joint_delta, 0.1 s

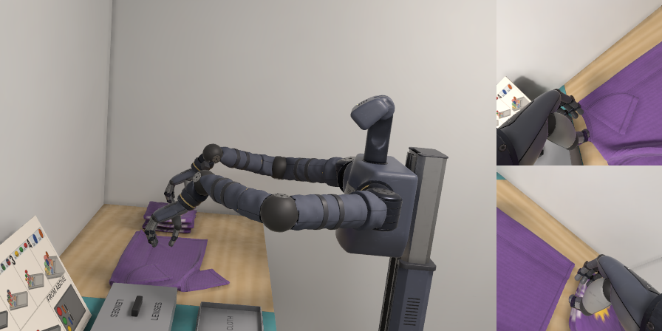R joints 76 45 -66 84 56 -71 36, 676 -265 943, 2 0 -100, 100 2 2, 29, tips 15 25 124, 21 69 125, 4 69 125, -12 69 122, -28 71 109. L joints 93 33 -92 86 60 -69 60, 669 139 943, 2 0 -100, -100 -2 -2, 30, tips 15 -25 124, 21 -69 125, 4 -70 125, -13 -69 122, -27 -71 110. Torso joints 625. Base. Camera 464 1725 1536, -1 -98 -21, -100 -1 9

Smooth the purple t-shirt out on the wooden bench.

R496515504529506485510499t500499500i500500500m500500500r500500500l500500500 L501508503528503482513500t500500500i500500500m500500500r500500500l500500500 B500500500
